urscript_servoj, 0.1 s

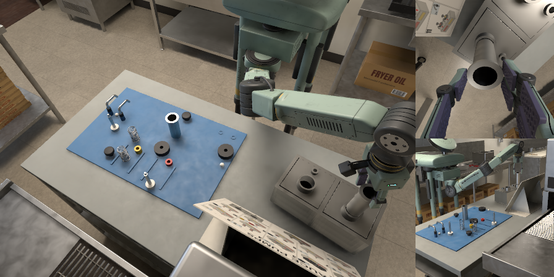R joints -12 121 -78 55 -61 108 138, 608 438 1155, -10 17 -98, -87 -50 0, 48. Torso joints 616. Base. Camera 1031 275 1774, -49 -33 -81, -50 86 -5
servoj([-0.2125, 2.1102, -1.3625, 0.9532, -1.0674, 1.8838, 2.4137])
rq_move(153)
set_torso([0.616])
set_base([0.000, 0.000, 0.0000])

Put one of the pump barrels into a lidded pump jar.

servoj([-0.1976, 2.1014, -1.3598, 0.9808, -1.0657, 1.8706, 2.4220])
rq_move(173)
set_base([0.000, 0.000, -0.0002])
